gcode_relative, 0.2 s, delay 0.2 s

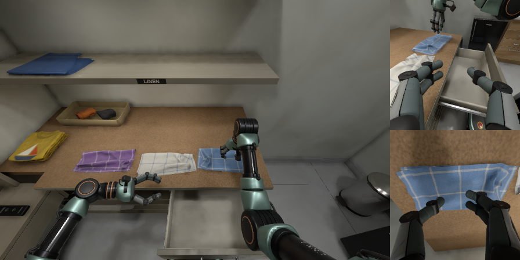R 566 -178 879, 17 4 -99, 5 100 5, 40, tips 0 -29 145, 12 28 147, -12 28 146. L 390 155 900, 19 -93 -31, -98 -20 0, 46, tips 0 32 145, 12 -31 147, -12 -31 147. Base. Head 0 45. Camera 135 1 1490, 70 0 -71, 0 -100 0

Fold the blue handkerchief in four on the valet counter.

T1 G91 G1 X21.2 Y4.6 Z-7.2 A-0.4 B2.7 C0.4 S39.8
T2 G91 G1 X0.0 Y0.0 Z0.0 A0.0 B0.0 C0.0 S45.9
